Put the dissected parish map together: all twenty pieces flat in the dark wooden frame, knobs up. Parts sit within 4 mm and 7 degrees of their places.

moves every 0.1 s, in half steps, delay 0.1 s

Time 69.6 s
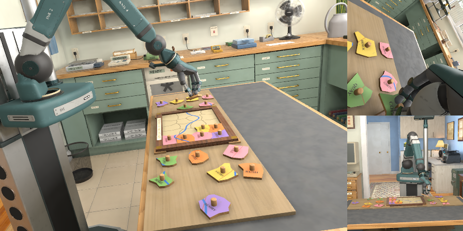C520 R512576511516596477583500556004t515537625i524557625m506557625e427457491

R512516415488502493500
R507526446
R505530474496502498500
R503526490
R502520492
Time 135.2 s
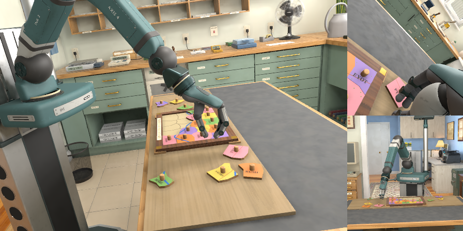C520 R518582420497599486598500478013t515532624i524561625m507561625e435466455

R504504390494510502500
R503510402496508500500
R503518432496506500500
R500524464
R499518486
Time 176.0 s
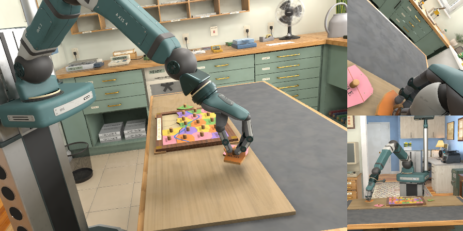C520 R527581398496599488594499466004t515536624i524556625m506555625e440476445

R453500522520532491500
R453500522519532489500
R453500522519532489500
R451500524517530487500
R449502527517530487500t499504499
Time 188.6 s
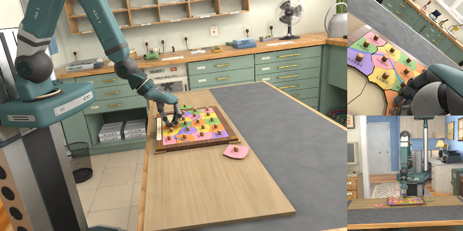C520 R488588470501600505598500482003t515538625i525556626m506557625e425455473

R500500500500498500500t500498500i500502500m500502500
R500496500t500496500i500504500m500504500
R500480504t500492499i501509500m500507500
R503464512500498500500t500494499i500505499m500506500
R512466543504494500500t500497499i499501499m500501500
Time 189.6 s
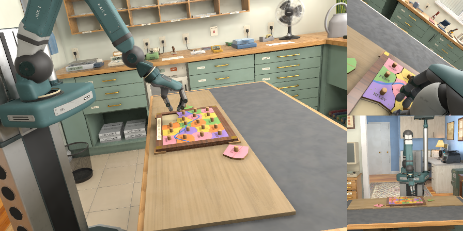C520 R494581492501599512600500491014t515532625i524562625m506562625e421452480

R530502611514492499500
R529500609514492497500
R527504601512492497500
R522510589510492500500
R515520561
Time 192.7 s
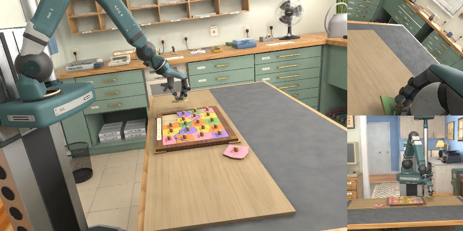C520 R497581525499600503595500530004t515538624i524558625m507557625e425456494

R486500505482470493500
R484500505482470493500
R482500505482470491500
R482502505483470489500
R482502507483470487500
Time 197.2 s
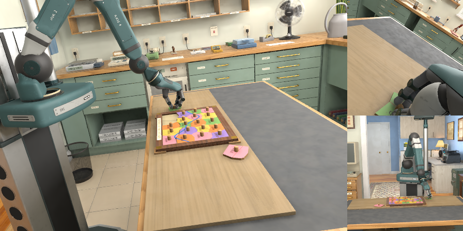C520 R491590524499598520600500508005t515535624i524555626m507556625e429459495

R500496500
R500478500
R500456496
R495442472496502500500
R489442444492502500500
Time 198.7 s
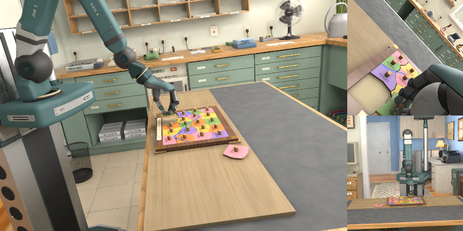C520 R485583484500600496600500508005t515536624i524556625m507557625e418451479

hold
R500500498
hold
hold
R500502498
R500504498
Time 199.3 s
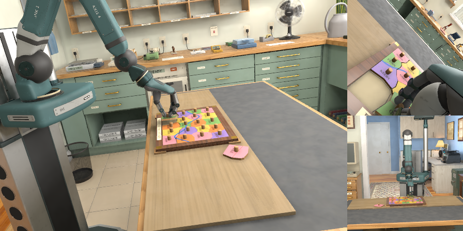C520 R486584483500600496600500507005t515536624i524556625m507557625e420452479

R500506498
R500510500
R502512500
R502510498
R500510496
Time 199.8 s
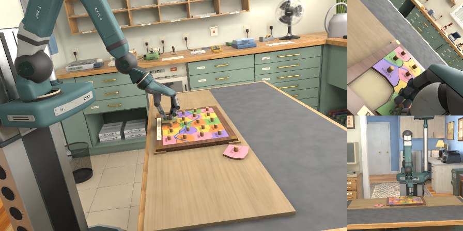C520 R486587483500600495600500507005t515536624i524556625m507557625e422453479

R498510496
hold
R500504498
R500502496
R500502496500500500500
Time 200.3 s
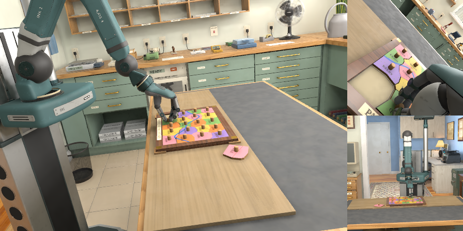C520 R486588482500600495600500507005t515536624i524556625m507557625e424454479

R500500496
hold
hold
hold
R500500500500502500500t500501500i500499500
R500500500502502500500t499500500i500499500m500499500
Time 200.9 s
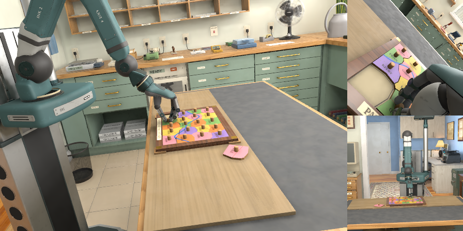C520 R486588482500600495600500507005t515536624i524556625m507557625e424454479

Rt500498500i500502500m500502500
R500496498t500497500i500504500m500504500
R502480496
R507464488500504500500i500504500m500503500
R524464463500510500500
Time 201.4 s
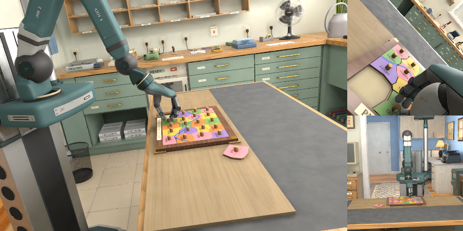C520 R486586481500600495600500506011t515533624i524559626m507561625e422453478

R547476434502518500500
R560492415502522500500
R563498407502524500500
R563500405502524500500
R563500403502522498500t500499500
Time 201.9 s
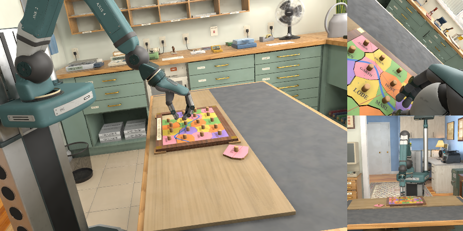C520 R499582464499600497599500488013t515533624i524561626m507562625e423454473

R563500403502522498500
R563500403502520498500
R563500403502518498500
R563500405502518498500
R563500405502516498500
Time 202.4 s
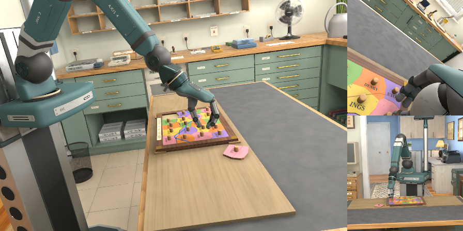C520 R517582440500600500596500470014t515532624i524561626m507562625e432461463

R561500405502516498500
R558504411502514498500
R550510423500510498500
R533520448500506498500
R517524471
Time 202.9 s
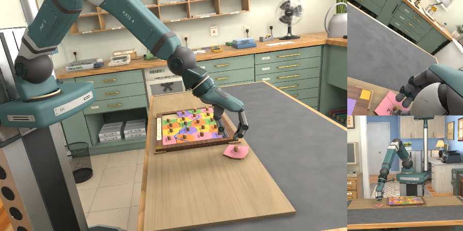C520 R532583419500600502591501459014t515532624i524561626m507562625e441472454

R505518490
hold
hold
R498498500500500500500
hold
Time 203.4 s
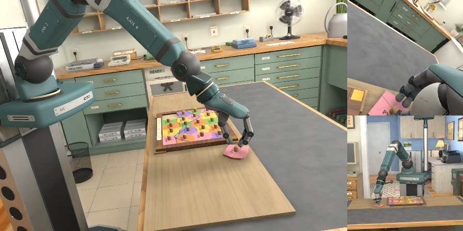C520 R533586417501600502591500458014t515532624i524561626m507562625e443476451

R500502500
R500510500
R500518500t500504500i500494500m500495500
R500522500
R500520500t500504500i500494500m500495500
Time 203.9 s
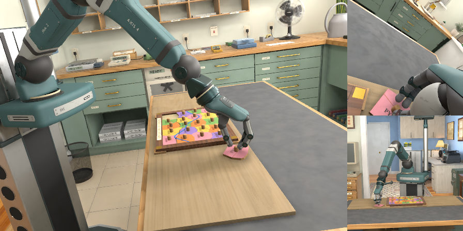C520 R533588417501600502591500458010t515534624i524559626m507559625e444477451

Rt500504501i500494500m500494500
Rt500501500i499498500m499499500
Rt500503499i499498499m499499499
hold
hold
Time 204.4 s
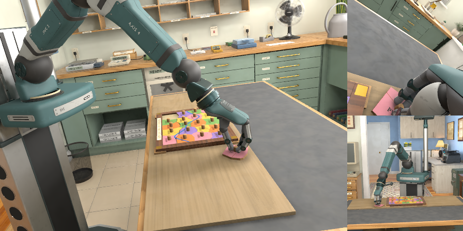C520 R533590417500600502591500458005t515535625i524555626m506556625e445479451

R500496500
R500476500
R496456506
R484448531500496500500
R467454560500492500500
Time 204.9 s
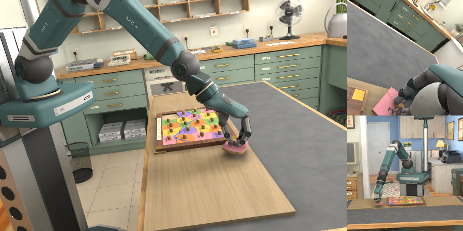C520 R532585418501600502591500459005t515536624i524555626m506556625e443476452

R454472582500488500500
R447490595500486500500
R443498603500484502500
R443500605500482502500
R443500605500482502500
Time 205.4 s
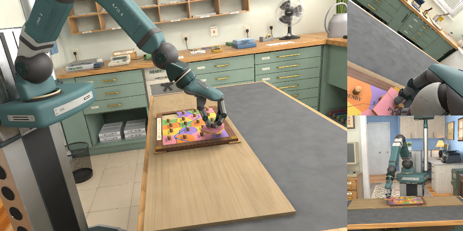C520 R519580440501600501595500470005t515536624i524555626m506556625e434463461

R445502605500482500500
R445500607500480500500
R443500607500478502500
R443500607500476502500
R443502607500476502500
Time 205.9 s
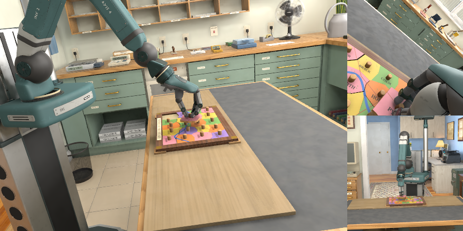C520 R504580466501600500599499487005t515536624i524555626m506556625e425455472

R443500609500476502500
R445502609500474500500
R449508601500474500500
R454518588500478502500
R471528560502486502500
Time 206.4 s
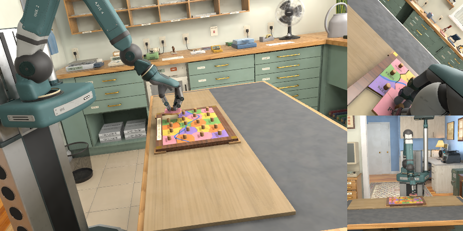C520 R489581491501600499600499509005t515536624i524555626m506556625e418451481

R488534531
R499526510
hold
hold
hold
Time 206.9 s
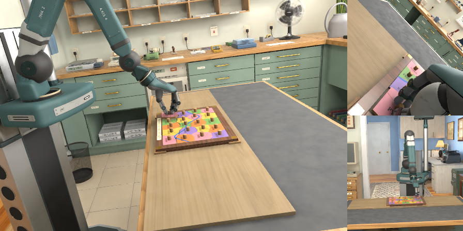C520 R486586496500600500599500514005t515536624i524555626m506556625e422453484

R500500502
hold
R500500500500498500500
R500500500498498500500
R502502502498496500500
R502504502
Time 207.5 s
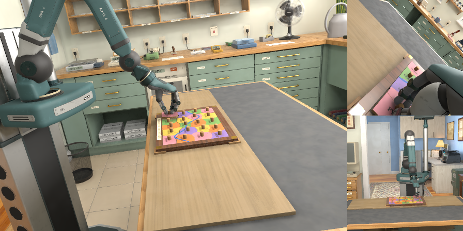C520 R486586497500600499599500515005t515536624i524555626m506556625e422453484

R500508500
R500508498
R500508498
R500506500
R500504500
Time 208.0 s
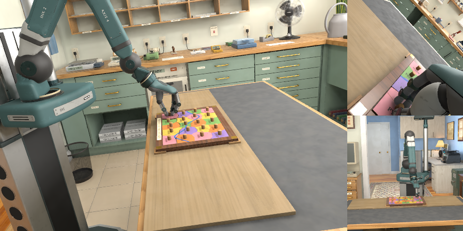C520 R487588497500600498599500516005t515536624i524555626m506556625e424454484

R500502500
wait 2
Rt500502499i500499499
R500500500502502500500t500501500i500501500m500500501
Rt500498500i500502500m500502500
R500498498t500495500i500504500m500505500
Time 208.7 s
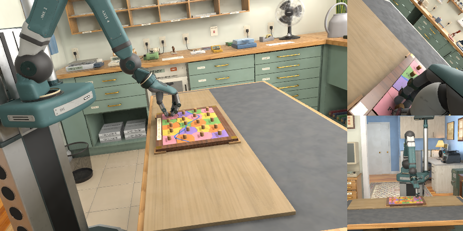C520 R487589497500600499599500515006t515535624i524556626m506556626e425455484

R500486498i500504500
R498470500t500499500m500501500
R484448499t500489500i500513500m500511500
R470430496t500487500i500516500m500515500
R462420494500500500500i500513500
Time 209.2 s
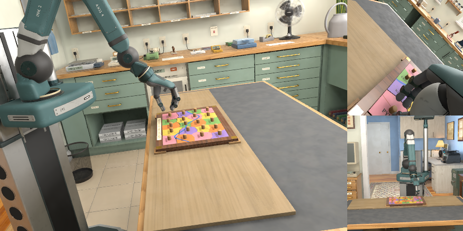C520 R485581496500600499599500515024t515527625i524566626m506566626e418451484

R460420494
R466436494i500501500
R476454495
R488476499
hold
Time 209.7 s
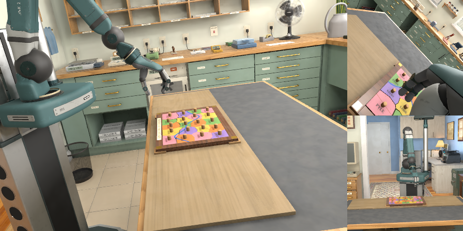C520 R476564495501600499599499514041t514519624i524575626m506575626e395443480

R500500500
hold
hold
hold
hold
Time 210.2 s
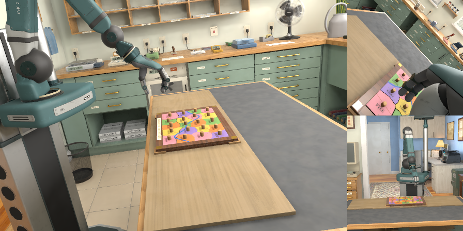C520 R476564495500600499599500514041t514518624i524575626m506575626e393443480

hold
hold
hold
hold
hold
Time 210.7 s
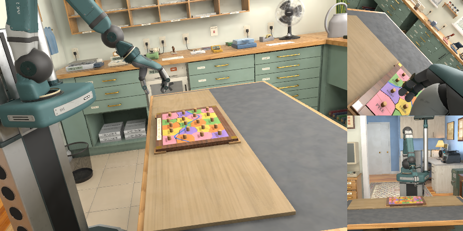C520 R476564495500600499599500514041t514518624i524575626m506575626e393443480

done
